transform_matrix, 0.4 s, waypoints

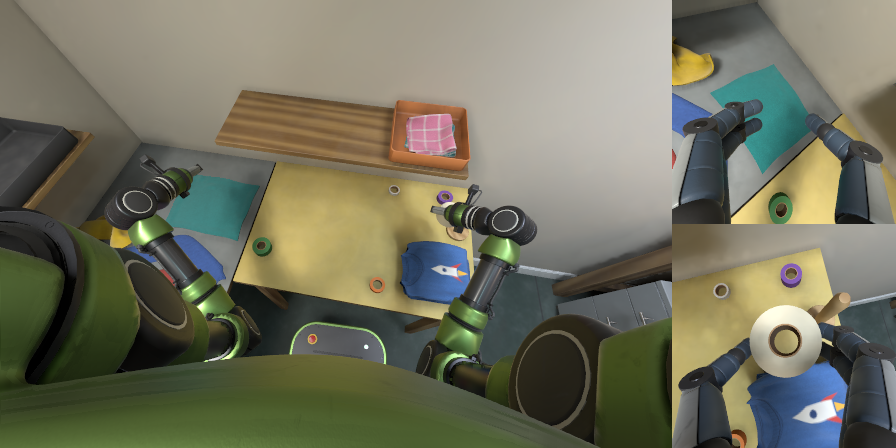R 522 -289 187, 53 -10 -84, -18 -98 0, 64, tips 0 -39 145, 12 42 147, -12 41 147. L 488 503 269, 59 40 -71, 70 -69 20, 47, tips 0 33 145, 12 -31 146, -12 -32 147. Base. Camera 95 9 869, 45 6 -89, 13 -99 0
right matrix: 0.831 -0.179 0.527 0.522 -0.151 -0.984 -0.097 -0.289 0.536 0.001 -0.844 0.187; gripper: 0.064; thumb: 0.000 -0.039 0.145; index: 0.012 0.042 0.147; middle: -0.012 0.041 0.147
left matrix: 0.407 0.701 0.586 0.488 0.611 -0.686 0.396 0.503 0.679 0.197 -0.707 0.269; gripper: 0.047; thumb: 0.000 0.033 0.145; index: 0.012 -0.031 0.146; middle: -0.012 -0.032 0.147
base: 0.000 0.000 0.000

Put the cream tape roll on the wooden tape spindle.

right matrix: 0.828 -0.201 0.524 0.561 -0.169 -0.980 -0.109 -0.386 0.535 0.001 -0.845 0.190; gripper: 0.049; thumb: 0.000 -0.023 0.142; index: 0.012 0.028 0.145; middle: -0.012 0.028 0.145
left matrix: 0.407 0.701 0.586 0.488 0.611 -0.686 0.396 0.503 0.679 0.196 -0.708 0.270; middle: -0.012 -0.031 0.147
